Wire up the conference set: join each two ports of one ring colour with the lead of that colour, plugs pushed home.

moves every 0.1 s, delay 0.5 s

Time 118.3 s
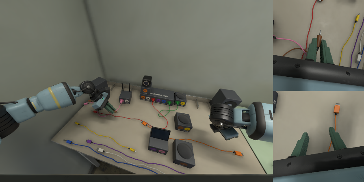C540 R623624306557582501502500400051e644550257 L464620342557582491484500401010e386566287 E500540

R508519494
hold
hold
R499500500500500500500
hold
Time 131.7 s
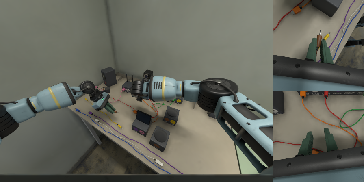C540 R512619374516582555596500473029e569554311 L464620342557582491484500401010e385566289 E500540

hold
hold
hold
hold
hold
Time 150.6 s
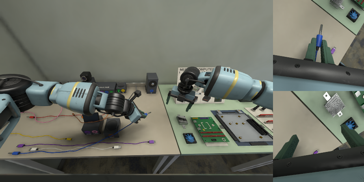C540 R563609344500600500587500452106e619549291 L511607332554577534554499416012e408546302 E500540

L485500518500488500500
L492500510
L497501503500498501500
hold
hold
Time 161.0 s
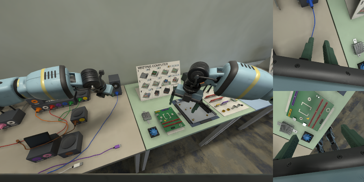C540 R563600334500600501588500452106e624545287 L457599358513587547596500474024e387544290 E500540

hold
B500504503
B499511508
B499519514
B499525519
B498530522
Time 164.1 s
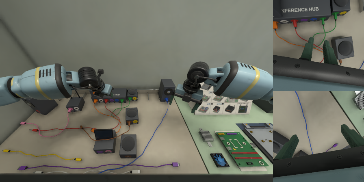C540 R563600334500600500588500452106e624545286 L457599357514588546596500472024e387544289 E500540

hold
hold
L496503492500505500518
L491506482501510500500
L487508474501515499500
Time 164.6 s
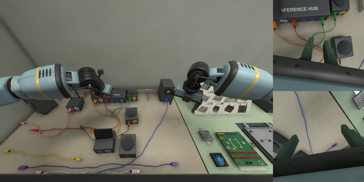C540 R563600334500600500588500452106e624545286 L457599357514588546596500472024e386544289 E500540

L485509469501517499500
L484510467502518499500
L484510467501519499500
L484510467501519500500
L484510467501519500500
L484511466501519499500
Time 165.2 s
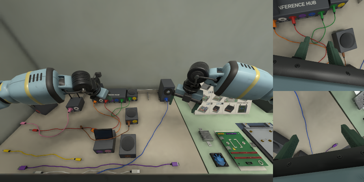C540 R563600334500600500588500452106e624545286 L453602347523587544589500454042e377546280 E500540

L484511466501519499500
L484510466500519499500
L484510466500519499500
L483510466501519499500
L483511466501519499500
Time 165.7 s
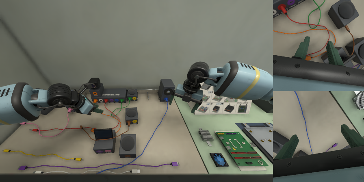C540 R563600334500600500588500452106e624545286 L445607330537586536570500428042e364550261 E500540

L483512466500519499500
L483514465500520499500
L482518465500520499500
L482523465500519499500
L483527466499518499500
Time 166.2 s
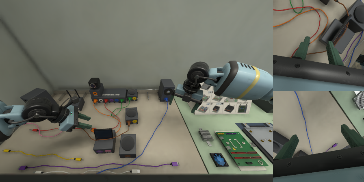C540 R563600334500600500588500452106e624545286 L437612312549584522541500409042e358551243 E500540

L485530469499517499500
L490530479500512499500
L495526490500506500500
L498515497500502500500
hold
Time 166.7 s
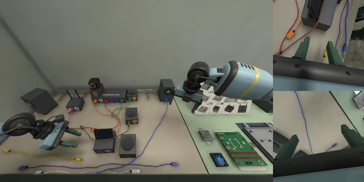C540 R563600334500600500588500452106e624545287 L428622293556583504507500400042e356551230 E500540

L500501500
hold
L500502500500500500482
L501509498
L502517496
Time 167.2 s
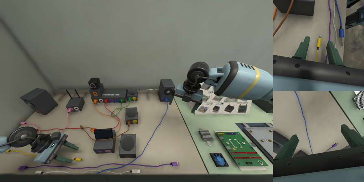C540 R563600334500600500588500452106e624545286 L424634285557582495492500400042e356553231 E500540

L502521495
L501519496
L501516498
L500513500
L500508500
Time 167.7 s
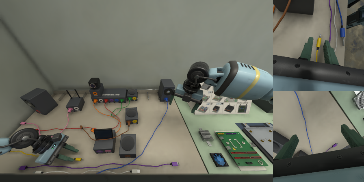C540 R563600334500600500588500452106e624545287 L425639284557582496492500400024e357554232 E500540

hold
hold
L500501500500500500476
hold
hold
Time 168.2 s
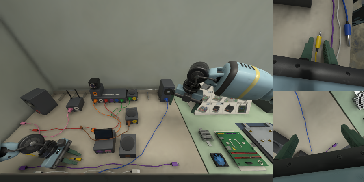C540 R563600334500600501588500452106e624545287 L425646284557582496492500400024e357556236 E500540

hold
hold
hold
R488503503500497500500 L500490500
R474507506500494500500 L500478502
R462510509500491500500 L501470507500498500500
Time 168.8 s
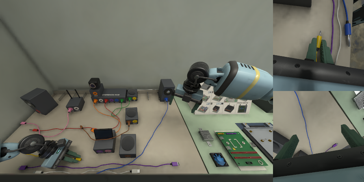C540 R563600334500600500588500452106e624545287 L425646283557582496492500400010e357556236 E500540

R455512511500489500500 L503469514500495500500
R452513511500489500500 L506468526500492500500
R452513511500489500500 L509468537500489500500
R452513512500488500500 L511468543500487500500
R452514512500488500500 L511469544500486500500
R452513511501489500500e456504517 L511470544500485499500
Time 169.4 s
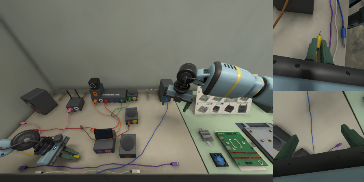C540 R546604338500600500594500465106e613547296 L426633288557582499497500400010e357553232 E500540

R452513511501489500500 L511470543500485499500
R452513511500488500500 L514472542501485500500
R452513511500488501500 L517475539501483500500e508495527
R452513512500489501500 L522482531500482500500
R455513511501490500500 L525490523500482500500
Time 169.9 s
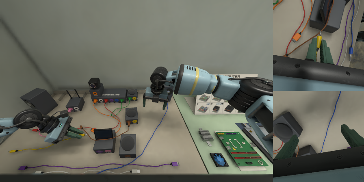C540 R522611343500600500599500483106e590550307 L431618308556582511519500402010e358553241 E500540

R467517507501492500500 L528500512500482500500
R482517504501495500500 L531505505501481499500
R494511502 L533508500500481499500
R499504501 L534510499500481499500
L533511499500481500500e519509532
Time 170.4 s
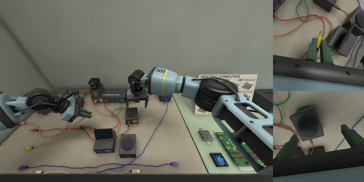C540 R496618349500600499600500505106e562555310 L440607327550582527548500412010e362551255 E500540

L532511498500481500500e524511534
L532510498500481499500e528515535
L533510498500481499500e532518535
L533511498500481499500e537520535
L532509498501481499500e542519532
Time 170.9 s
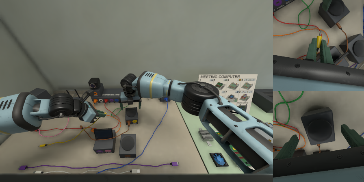C540 R491623350500600500600500509106e556557309 L459612328536582544577500437010e369555269 E500540

L532512497500481500500
L532512497499482500500
L532511497499482500500
L531511496500481500500
L531511496500482500500e552517515
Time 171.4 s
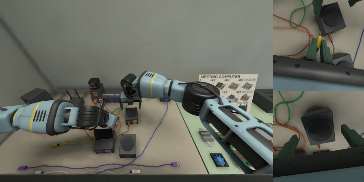C540 R492622350500600500600500509106e556557309 L475617327521582554593500463010e387564288 E500540

L529511496500484500500e548508512
L521514497500488500500e535501509
L511516499500493500500e520501504
L504512499
hold
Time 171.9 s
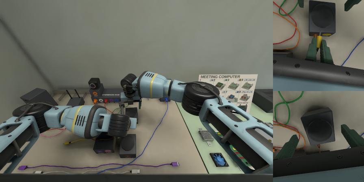C540 R492623350500600500600500509106e556557309 L492623326502582558600500497010e414575300 E500540

L500500500
R500500500
R500502500 L500502500
R500509500 L500510501
R500518500 L500519502
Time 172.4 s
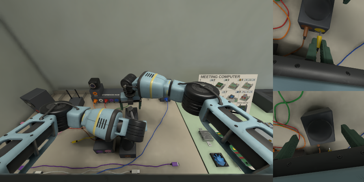C540 R492623350500600500600500509106e556557309 L498629325494582558600500509010e425577302 E500540

R500526500 L501522503
R501528500 L501520502
R501525500 L500513502
R500520499
R500511499 L500500500
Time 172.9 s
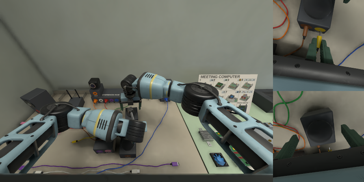C540 R492626350500600500600499509106e556560309 L498633326495582557600500509010e425579302 E500540

hold
hold
R500500500500501500460
R500500500500501500460
R500500500500500500460
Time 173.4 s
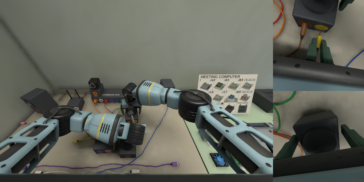C540 R492638350500600500600500509106e554566308 L498639327495582558600500509010e425581301 E500540

R500500500500500500460
R500500500500500500490
R500500500500500500490
R500500500500500500490
R500502500
R500504500
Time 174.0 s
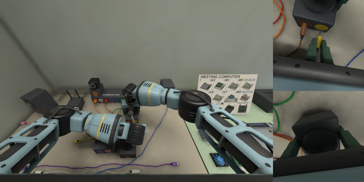C540 R492638350500600500600500508086e554566308 L498638327495582557600500509010e425581301 E500540

hold
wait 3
L499499504
L499499508
R500504500 L499499510
L500500508
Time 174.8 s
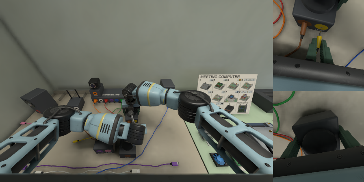C540 R492638350500600500600500508086e554566308 L498639327495582557600500509010e425581301 E500540

L500500505
L500500503
hold
hold
L500500503
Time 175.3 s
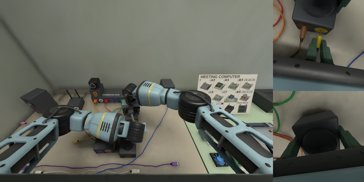C540 R492638350500600501600500508086e554566308 L497638330495582557600500509010e425581301 E500540

R500504499499500500500 L500500504
R499504498 L499500507
R499505496 L498500510501499500500
R498505493498500500500 L497500512502498500500
R497506491497500500500 L496500515503498500500
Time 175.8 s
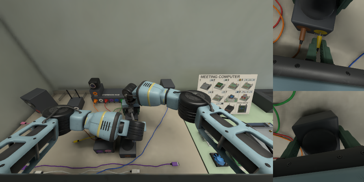C540 R492638350500600501600500508086e554566308 L497638330495582557600500509010e425581301 E500540

R497506490 L495500516
R497507489497501500500 L495500517
L496500514504498501500
L496500514504498501500
R498507489
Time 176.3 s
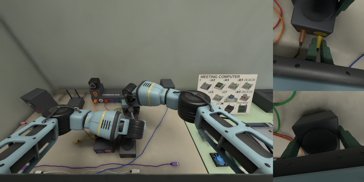C540 R492638350500600500600500509086e553566308 L497638332494582557600500509010e425580301 E500540

L496500513
R498506489 L496500512
R500506493498502500500 L498501508503499500500
R501505497499502500500 L499501504501499500500
R502504499500502500500 L500501501500500500500e501498501
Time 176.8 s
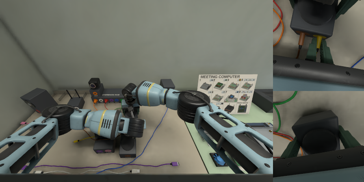C540 R491638350500600500599500510086e553566308 L497638333494582557599500510010e425580301 E500540

R503504501 L501501498e501498501
hold
R503503501501500500500 L501501498
hold
L501501498
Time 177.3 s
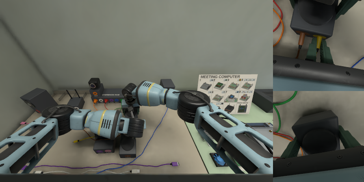C540 R491638350500600500600500509086e553566308 L497638333494582557599500511010e425580301 E500540

R502503502501500500520 L501501498499500500511
hold
hold
R500501500
R500498500 L500498499
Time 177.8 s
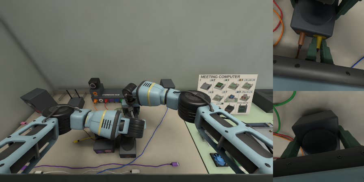C540 R492638350500600500600500508086e554566308 L497638333494581558599500510010e425580301 E500540

R500487500 L500490493
R500473500 L501480488
R501462500 L502472486
R504458502500499500500 L501466487e500482506
R517461509502495500500 L501457493e501466511
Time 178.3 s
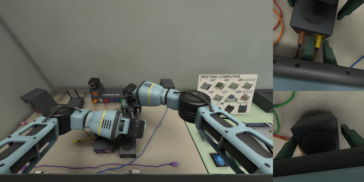C540 R492639351500600501600500508106e554566308 L497638332494582557599500510021e425580301 E500540

R530467516505491501500 L501452498e501461511
R540474522506489501500 L501458499499500500500e500471507
R542477523507488501500 L501469500e500476505
R535482519506489501500 L499484501e500484503
R526487515505492502500 L499495500
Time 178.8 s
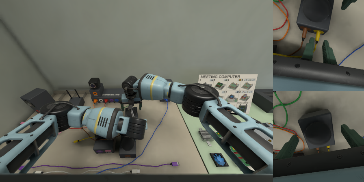C540 R493621352500600502600500510106e560556310 L498624326494582557599500510021e425571304 E500540

R514493508502496501500
hold
hold
L500500500
B500500501
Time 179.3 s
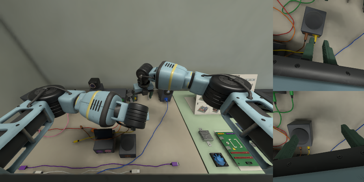C540 R512608362496599513596500529106e578549310 L498607326494582557599500510021e425560307 E500540

B498499507
B496498519
B493496533
B490495546
B488493556
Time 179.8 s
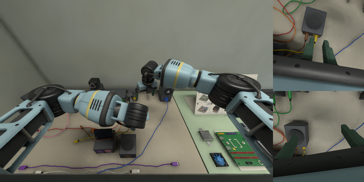C540 R515607363495599514595500531106e579549309 L498607326494582557599500510021e426560307 E500540

B486492565
B485491571
B485491574
R500500500 B485491575
B485491573
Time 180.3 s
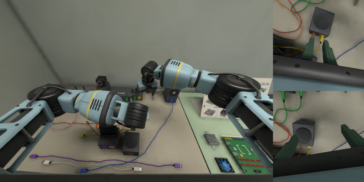C540 R515607363495599514595500531106e577549310 L498607326494582557599500510021e424560304 E500540

B485492568
B487493561
B489494551
B492495540
B495497527
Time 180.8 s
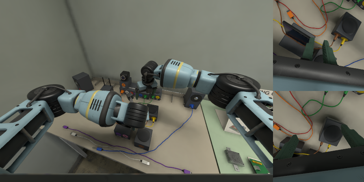C540 R515607364496599514595500531106e577549311 L498607326494582557599500510021e424560304 E500540

B498499513
hold
hold
hold
hold
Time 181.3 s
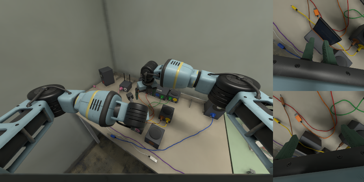C540 R515607364496599514595500531106e578549310 L498607326494582557599500510021e425560306 E500540

hold
hold
R491504500503497501460 L494491496499504500500
R481509500505494502460 L488480492498509500500
R471514500508491503460 L481470488497513500500
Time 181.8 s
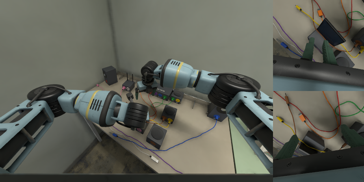C540 R515607364495599514595500531106e579549309 L498607326494582557599500510021e425560307 E500540

R465517500510489504460 L477465485496515500500
R463518499510488505466 L476462484495516500500
R462517500510487505500 L477463484495516501500
R462518500510487506500 L482470487496514501500
R462518499509488507500 L487479491498510501500
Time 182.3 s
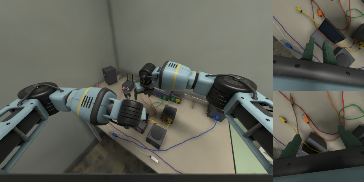C540 R506612364490597522591500541069e576551310 L492598322502584554600500496021e417555305 E500540

R463518499509488507500 L493489495499505501500
R462517499509488507500
R464519499508489507500
R469521499507490507500
R481522499505493505500
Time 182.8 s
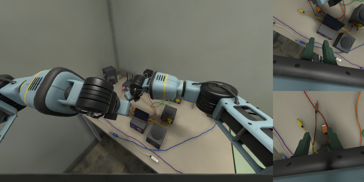C540 R488621363475591533581500559042e569559310 L483583315513587547596500473021e400546299 E500540

R492521500
R499513500
hold
hold
R500500500
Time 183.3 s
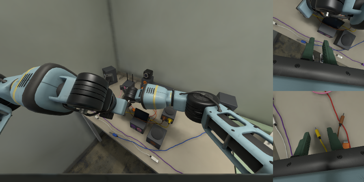C540 R470632362458582539568500573042e561569308 L482582314513588546596500472021e400545298 E500540

R500501500500500500482
R500504500500497500500
R499508500500493500500
R499512499500490500500
R499514498500489500500
R499514498500491500500
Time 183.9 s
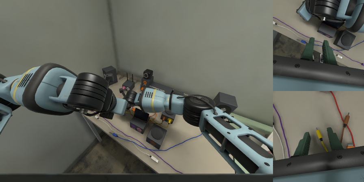C540 R470635362458582539568500573034e560571307 L482582314513588546596500472021e400545299 E500540

R499513499500494500500
R499514499500497500500
R500512500
R501508500
hold
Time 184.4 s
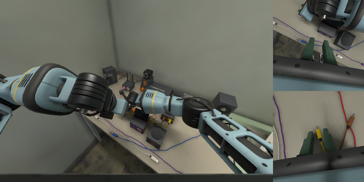C540 R470640362453582532557500582024e559575306 L482582314513588546596500472021e400545298 E500540

R500500500
R500500500500499500476
hold
R500500500
hold
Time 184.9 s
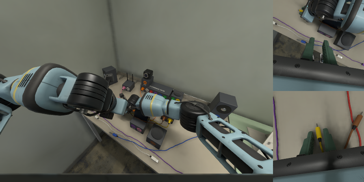C540 R470646362452582530553500585024e558578305 L482582314513588546596500472021e400545298 E500540

hold
hold
R502486499 L493500513e490498495
R504471498e514480508 L486499526
R506459497 L479499537
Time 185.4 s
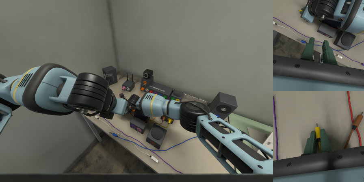C540 R470646362451582530553500585011e558578305 L482582314513588546596500472021e400545299 E500540

R507454494 L476500544
R508450495 L475500548
R509450494500501500500 L475500548
R516454491500504500500 L475499547
R525460487499508500500 L475499545
R535468482499512500500 L480500537e498498498
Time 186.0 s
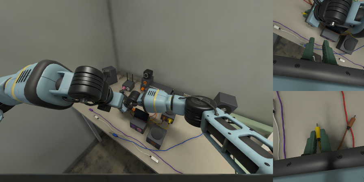C540 R472630360451582530553500585011e565568308 L475582329514588546596500472021e392546294 E500540

R541475478500515500500 L485500528
R544478477500516500500e540482490 L492499515
R545479477499517500500e537483488
R545478477499517500500e535485487
R541482478499517499500e530488487
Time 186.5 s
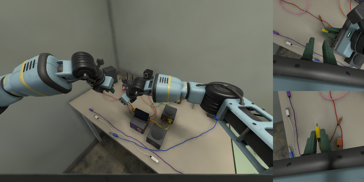C540 R481608355454582534560500580011e581554309 L462581351514588545596499472021e388548290 E500540

R523496488500516499500e511497495
R502510500501514500500e490504505
R481527510500512500500
R469532517500511500500
R464532520501510500500
